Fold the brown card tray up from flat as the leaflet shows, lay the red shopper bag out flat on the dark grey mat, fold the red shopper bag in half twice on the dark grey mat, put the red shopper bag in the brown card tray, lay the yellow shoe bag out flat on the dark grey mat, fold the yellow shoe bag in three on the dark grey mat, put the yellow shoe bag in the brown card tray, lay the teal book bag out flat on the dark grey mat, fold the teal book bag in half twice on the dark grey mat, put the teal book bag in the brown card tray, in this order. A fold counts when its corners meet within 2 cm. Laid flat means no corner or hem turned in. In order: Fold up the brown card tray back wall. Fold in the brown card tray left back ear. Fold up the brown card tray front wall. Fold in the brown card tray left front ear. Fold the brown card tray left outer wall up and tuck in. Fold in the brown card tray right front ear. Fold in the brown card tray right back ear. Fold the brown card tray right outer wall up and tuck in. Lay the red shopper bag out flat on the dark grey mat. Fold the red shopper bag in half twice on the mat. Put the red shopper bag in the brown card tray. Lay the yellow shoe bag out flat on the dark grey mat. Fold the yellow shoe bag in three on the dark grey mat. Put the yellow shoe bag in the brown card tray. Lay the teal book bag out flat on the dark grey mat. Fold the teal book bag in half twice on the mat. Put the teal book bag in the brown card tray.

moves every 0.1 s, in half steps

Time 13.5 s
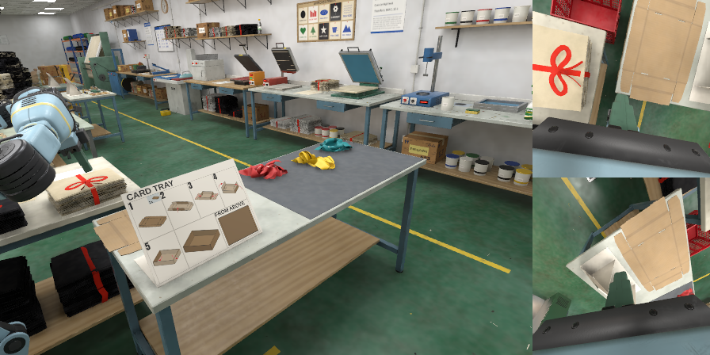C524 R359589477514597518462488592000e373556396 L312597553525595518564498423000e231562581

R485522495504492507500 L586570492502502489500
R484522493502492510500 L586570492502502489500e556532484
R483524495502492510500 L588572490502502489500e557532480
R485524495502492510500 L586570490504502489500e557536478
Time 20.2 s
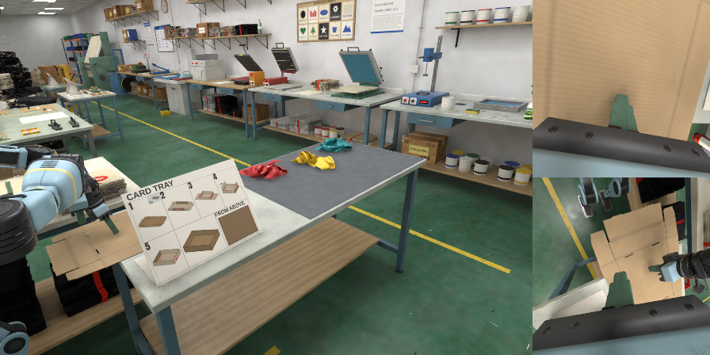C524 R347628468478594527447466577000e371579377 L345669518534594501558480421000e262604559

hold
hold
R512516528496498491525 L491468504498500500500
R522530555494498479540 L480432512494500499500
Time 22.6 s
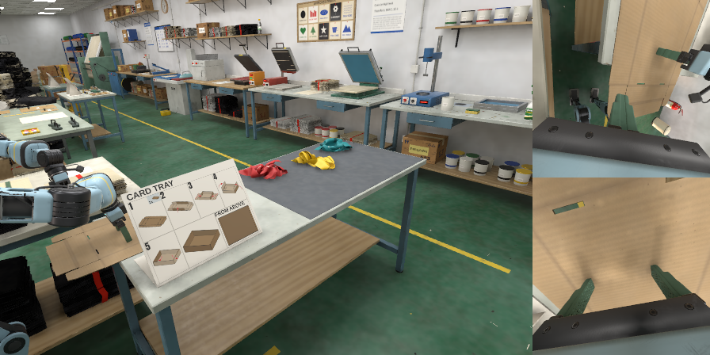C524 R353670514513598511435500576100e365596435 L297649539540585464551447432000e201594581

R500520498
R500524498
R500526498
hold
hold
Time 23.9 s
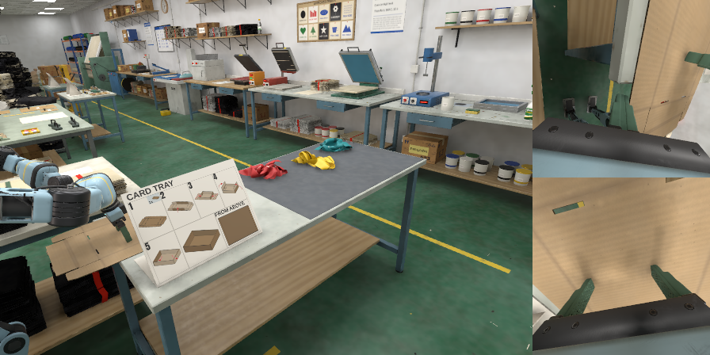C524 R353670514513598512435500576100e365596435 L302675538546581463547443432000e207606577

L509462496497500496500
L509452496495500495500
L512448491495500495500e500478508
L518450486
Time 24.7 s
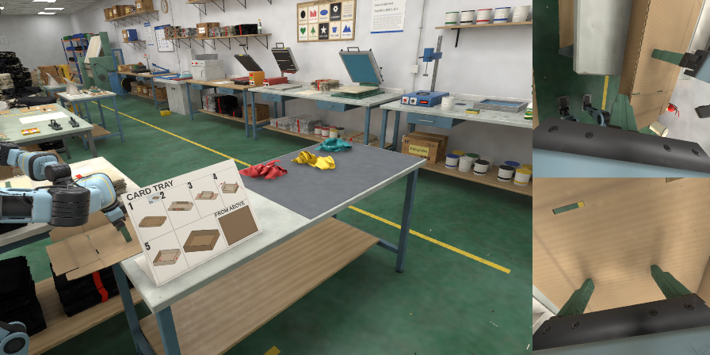C524 R353670514514598512435500576100e365596435 L309659530545582464547444432000e212602579

L535494464512498510500
L535504464515498511500
L532514467515498513500
L530524469515496513500
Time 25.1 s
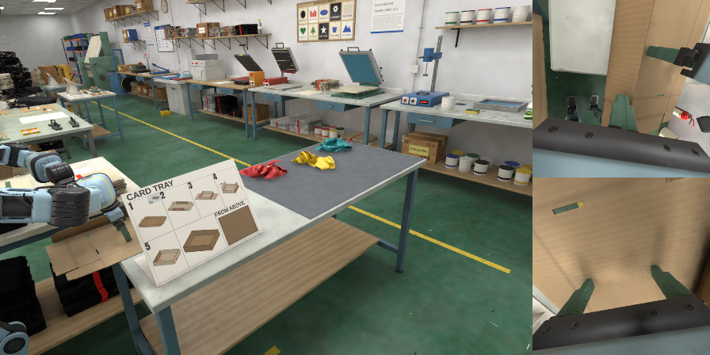C524 R353670514514598512435500576100e365596435 L315660523538589475553457427000e227604576

L525530474515496511500
L521534481510498510500e549508482
L516532487506500507500
L514536489503500504500
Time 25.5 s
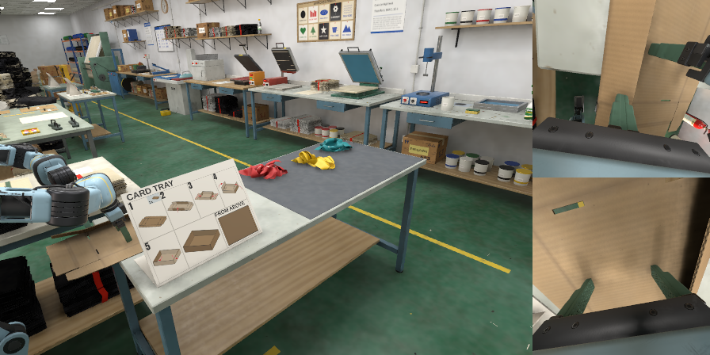C524 R353670514514598512435500576100e365596435 L318663520533593482557466425000e237604573

L512536489
hold
hold
hold
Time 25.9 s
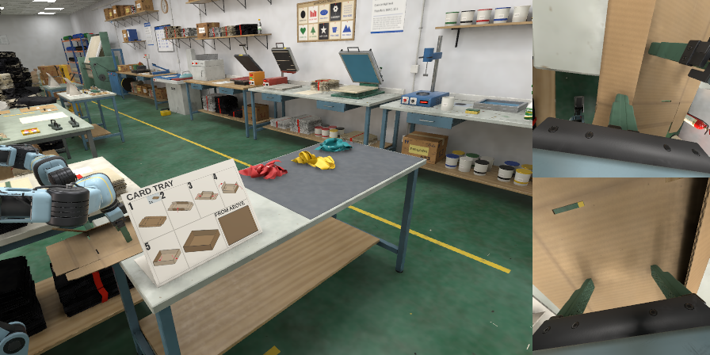C524 R353670514514598512435500576100e365596435 L318664520532593482557466425000e238605573

hold
L505522497
L497502507
L486480521503498504500
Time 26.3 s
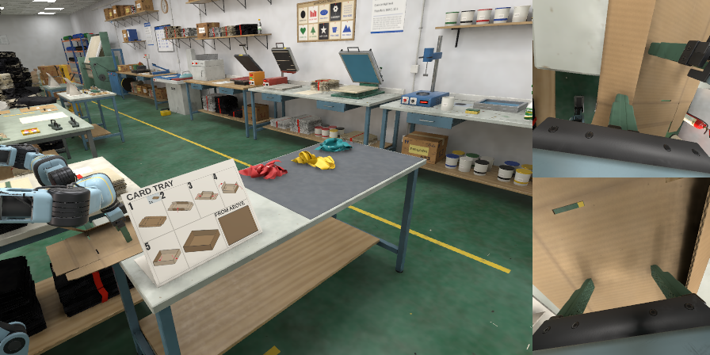C524 R353670514514598512435500576100e365596435 L318663520532593482557466425000e237605573

L471472537508498507500
L461478549510498508500
L453492557515496513500e472470520
R500526498 L443504559517496521500e477472517
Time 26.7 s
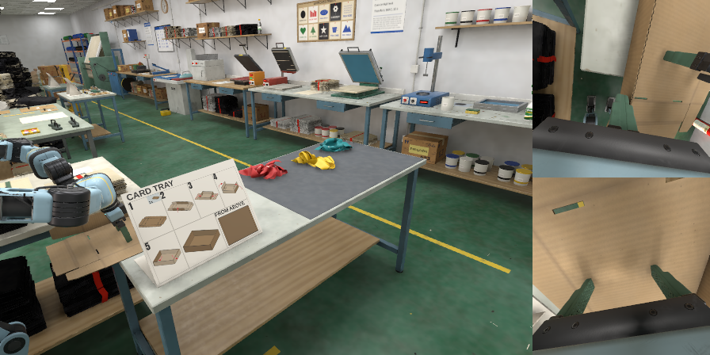C524 R353670514514598512435500576100e365596435 L308658530525596492561478424000e231599577

L430518535510498529500e478484511
L422526506500498531500
L437522474499500523500
L462514447499500515500
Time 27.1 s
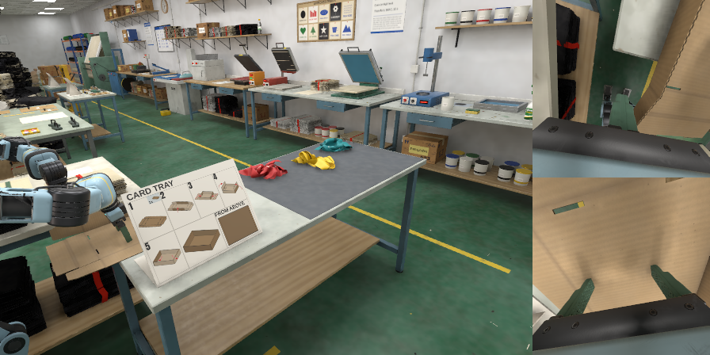C524 R353670514514598512435500576100e365596435 L294662529508599494564490424000e228598578

L488506431
L508502429
L529502433e564514474
L545502440498500500500
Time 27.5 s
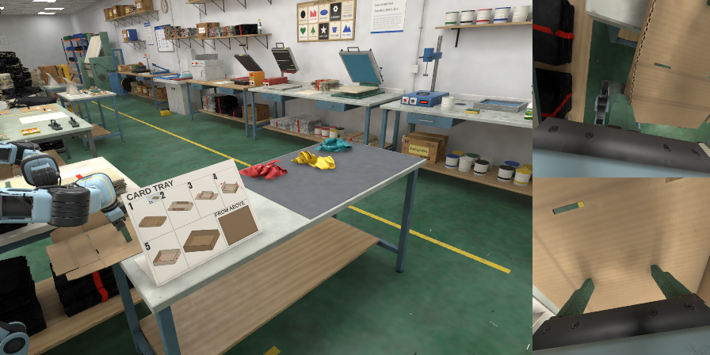C524 R353670514514598512435500576100e365596435 L297663514506600494564491424000e238602574

L560502455495500497500
L571502469492500493500
L578502490488500490500
L579502508485500489500
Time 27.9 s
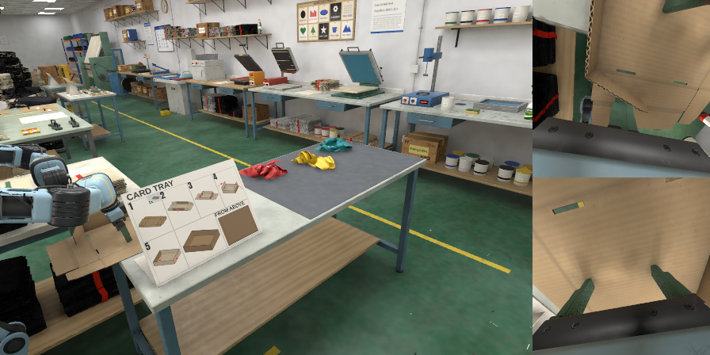C524 R353670514514598512435500576100e365596435 L312663508511599487564483425000e249604568

L572502532485500487500
L563502546487500486500e491496508
L548502555490500490500
L533502559495500495500
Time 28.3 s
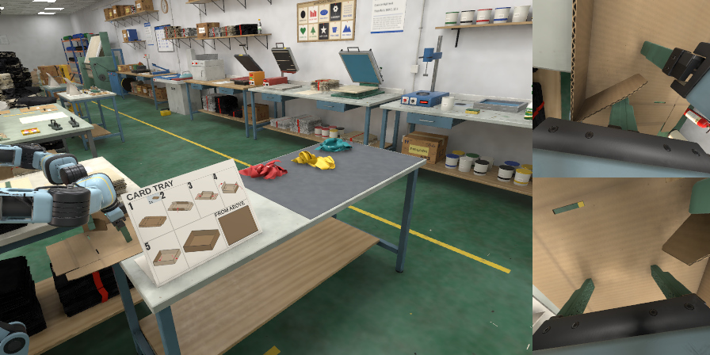C524 R353670514514598512435500576100e365596435 L324662518518596478562472427000e248604568

L520502557
L513502552500500498500
L507502533
L502498508
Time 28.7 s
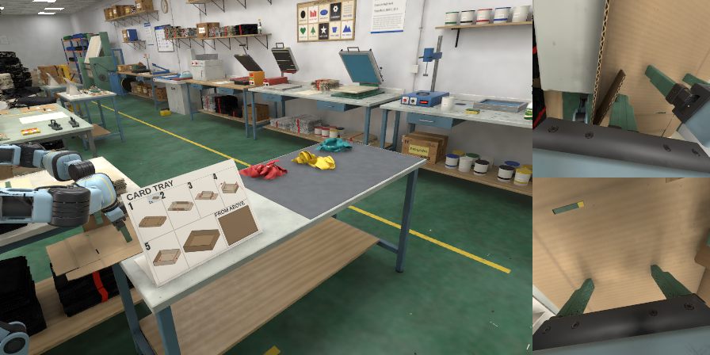C524 R353670514514598512435500576100e365596435 L326662526519596478561471427000e246603570

L497482476
L494460452
L492446451500500502500
L490438461e519468502
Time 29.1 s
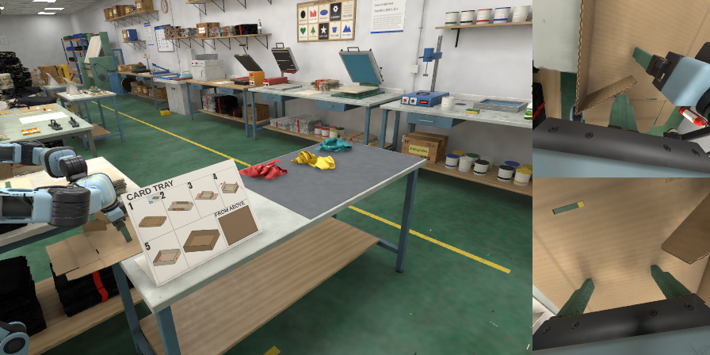C524 R353670514514598512435500576100e365596435 L324653517519596478562471427000e248601570

L488432472501500504500
L490432480503500504500
L494460489
L500488498
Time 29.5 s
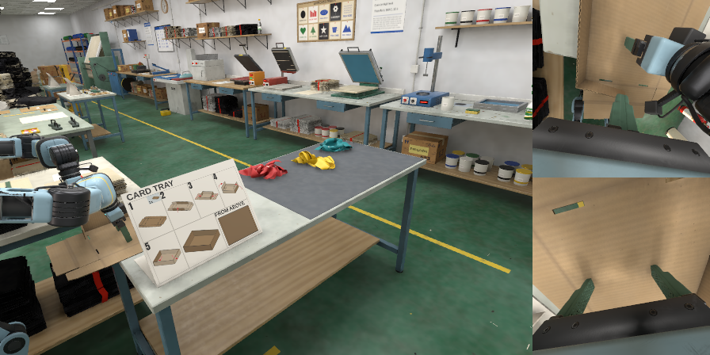C524 R353670514514598512435500576100e365596435 L322641513518596480562473426000e251594571

hold
hold
L502502502
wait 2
L505504503
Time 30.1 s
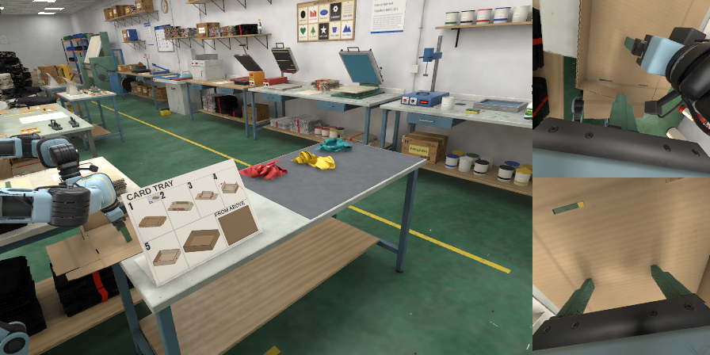C524 R353670514514598512435500576100e365596435 L322641513518596480562473426000e251594571

hold
hold
hold
R500482500 L502492520508500500518
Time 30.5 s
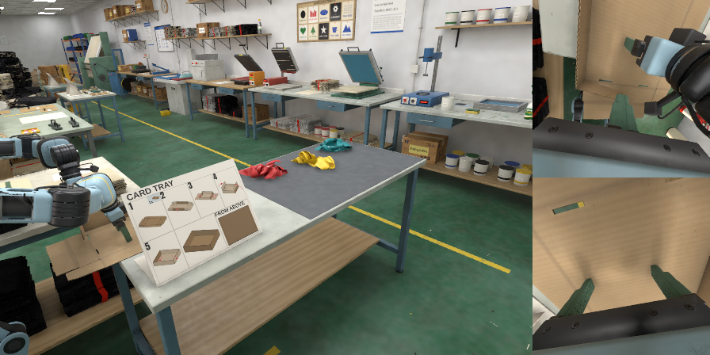C524 R353670513513598511435500576100e365596435 L322642514518596480562474426000e251594570

R501442496502500502482 L506486540516500501532
R503422473511498504500 L518486547519498502500
R500434439518496508471 L528494547519498504526
R500444420523494512500 L538498547521498504500
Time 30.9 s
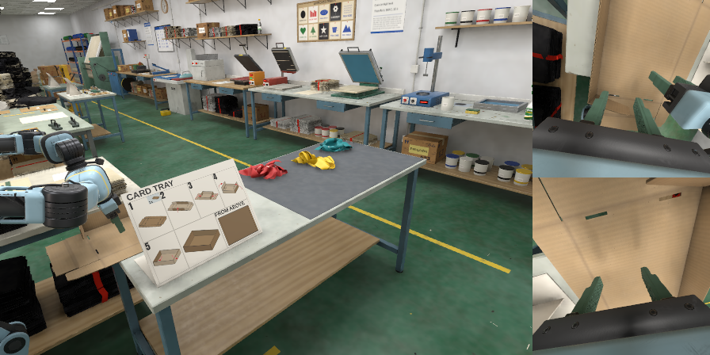C524 R353655505509597521434490574062e371590424 L327639524516599495563486424045e254589570

R499450418523494514476 L543498548521498504513
R497456419521494514500 L545504548519498504500e533478483
R500462420521494514481 L546510546517498503513e534482479
R504476422520494516500 L557524537513500501500
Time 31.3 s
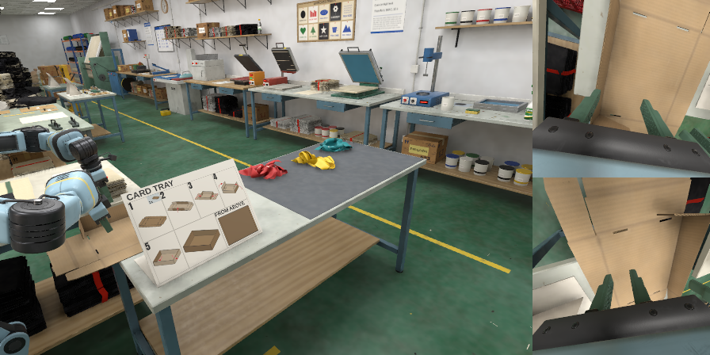C524 R353646487498593538433471568029e374587396 L338640534514599508565498424071e261585566

R511488424518494517486 L565538529508500500513
R514504428515496515500 L572554522
R516510431513496516491 L577560517502500500512
R515512434511494516500 L575560515
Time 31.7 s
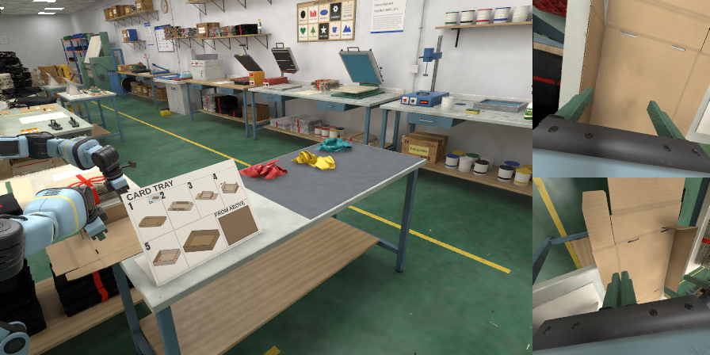C524 R356646472486587548435456562004e368585371 L354651539512599511565500424096e271589556

R516510439511496514495 L570556514502500498504
R514508450509496512500 L557552511
R513508463506496511500 L540554506
R510508478502498510500 L523552503
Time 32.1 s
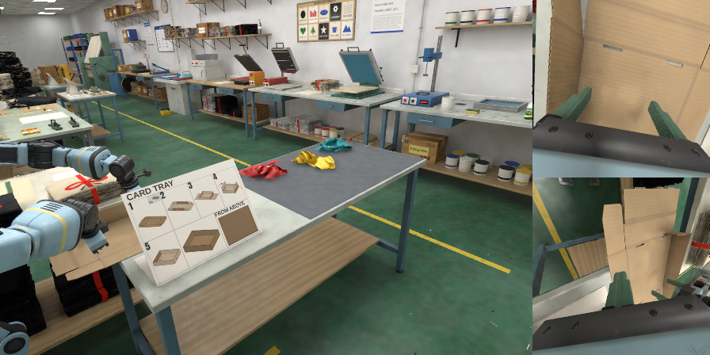C524 R359648462477582553438446557000e362583359 L364662541513599511565500424100e281594541

R509508484498500511500 L511554502
R506504491498500509500 L506544501
R505504495 L504530499
R503504495498500502500 L502520500
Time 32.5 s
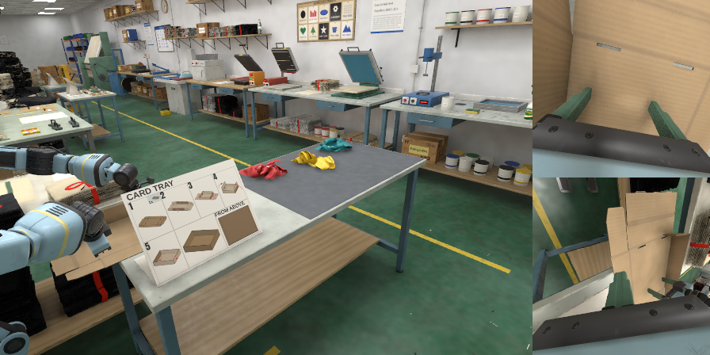C524 R360648460473581552440444557000e361583358 L366669541513598512565500424100e283598534

R503504495498500502500 L502524500
L502526500
R504504501500500502500
hold
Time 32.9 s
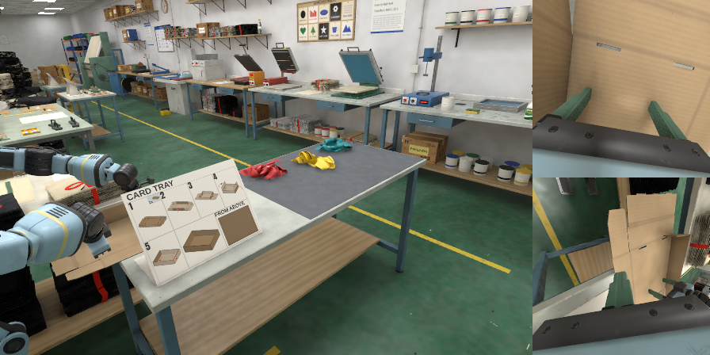C524 R360649459472581552441443557000e361583358 L366669541513598512565501424100e284598532

hold
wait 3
R507500503 L502526500
R507500505
hold
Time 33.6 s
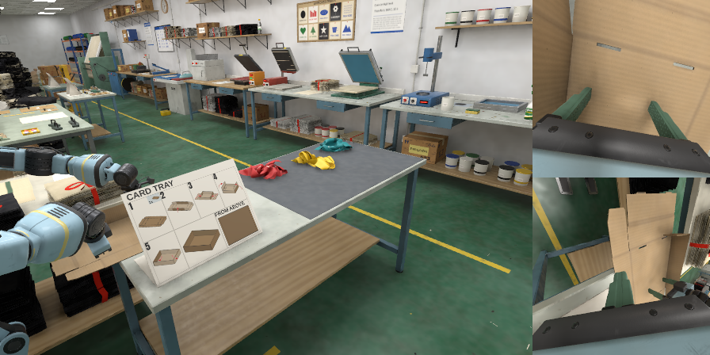C524 R361649459472581552441443557000e361583358 L366669541513598512565501424100e284598532

hold
R503508504
R501544514
R500584529e519530541
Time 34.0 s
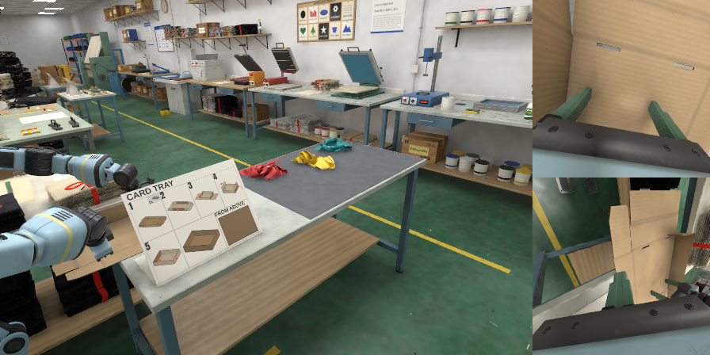C524 R361653460472581552441443557000e362584360 L366669541513598512565501424100e284598532

R499596535
R501590533
R499580527
R501562524
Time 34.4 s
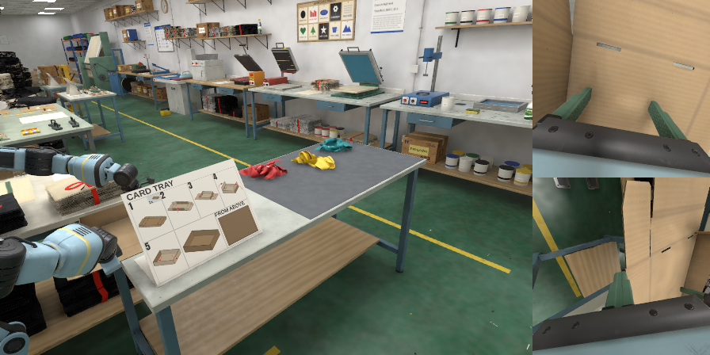C524 R360674467472581552441443557000e365593370 L366669541513598512564501424100e284598532

R501528522
R498498519
R500470510502500502500
R500454510505498505500
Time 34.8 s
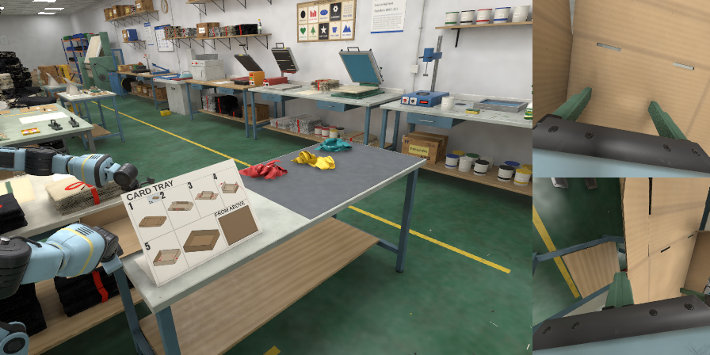C524 R359673470472581552441443557000e366595372 L366669541513598512564501424100e284598532

R495450515505498505500
R490448520505500503500
R483454528
R480462531500500498500
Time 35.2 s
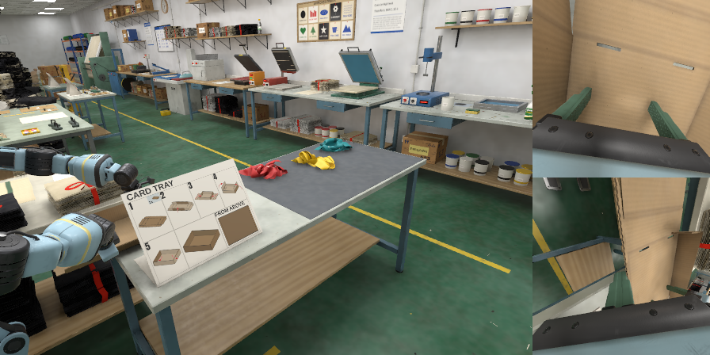C524 R357664473470579553442440556000e366592372 L366669541513598512565501424100e284598532

R477472535495502495500e514488528
R473480538492502493500e516490538
R470490541490502490500
R470500541487502488500
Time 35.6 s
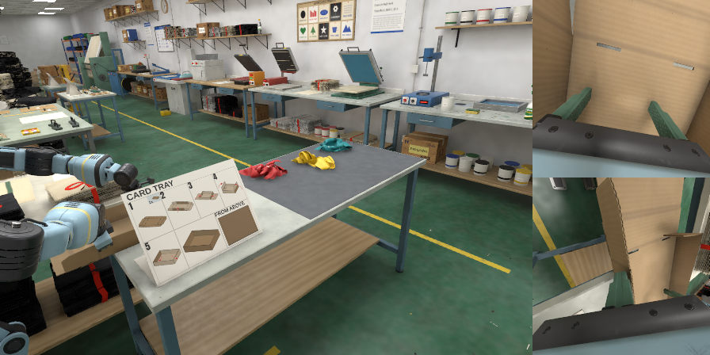C524 R351660480475584548440448560000e370591380 L366669541513598512565501424100e284598532

R472512541485502487500
R475522536485504487500
R480528531487504488500
R485532526490502492500
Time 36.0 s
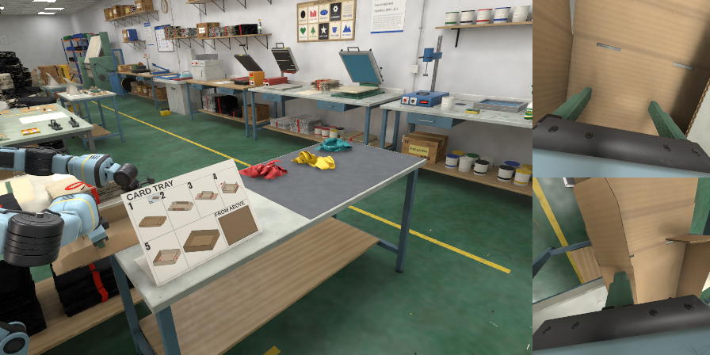C524 R345664487486592537436463567000e372594393 L366669541513598512564501423100e284598532

R490532520493502495500
R493536516495502497500
R495534513
R496532511
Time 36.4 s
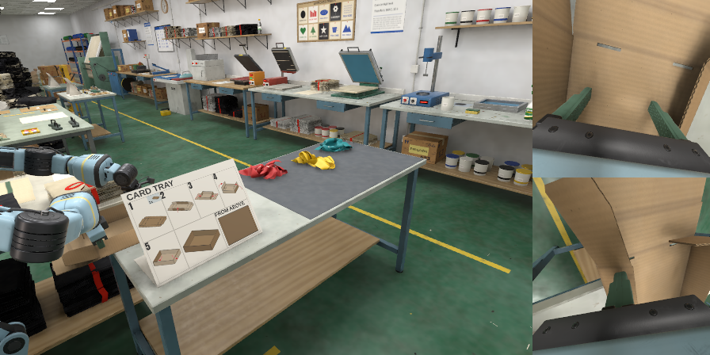C524 R344665488489593535436466569000e372595398 L366669542514598512564501423100e284598532

hold
hold
R499524506500500500500
R507504496
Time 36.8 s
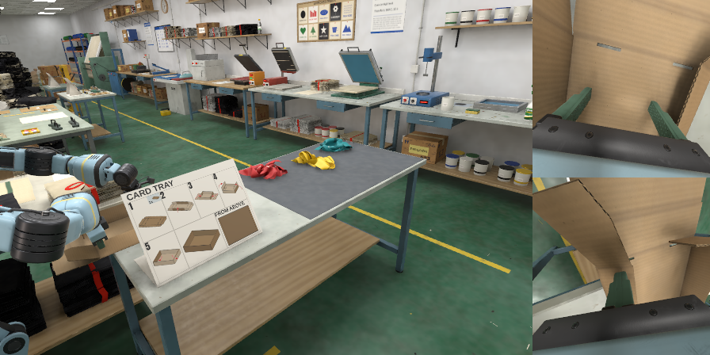C524 R344665489488593535436466568000e372595398 L366669542514598512564501423100e284598532

R519482484498500498500
R534472466492502493500
R544476454490504490500e503466467
R552488444485504487500e503468467
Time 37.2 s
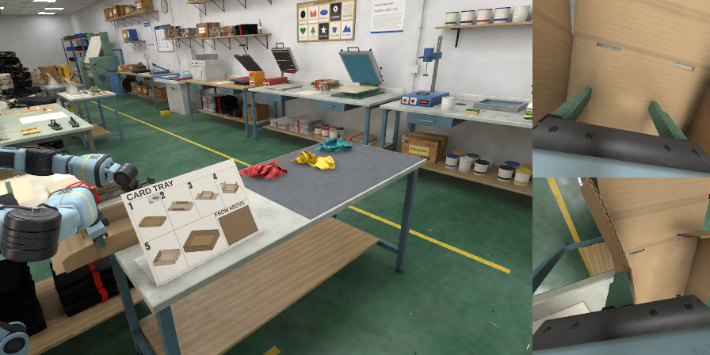C524 R350659481493595530435473571000e373590392 L366669542514598512564501423100e284598532

R553500442481504486500e500476471
R535504460486502491500
R514502487
R504504499498500498500
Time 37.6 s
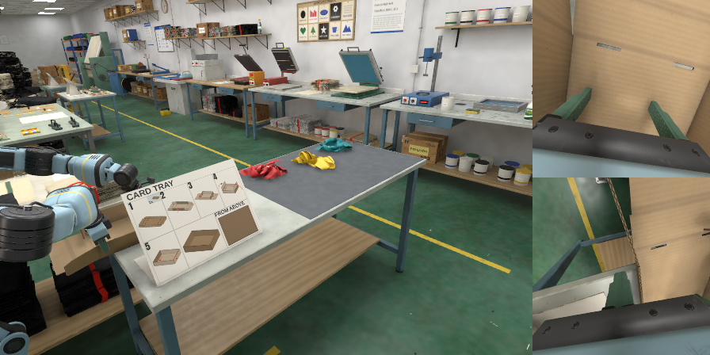C524 R356659474499597523435482574000e372587388 L366669542514598512564501423100e284598532

R504502501
R501504496498500500500
R494516462487502505500
R486528431475502509500
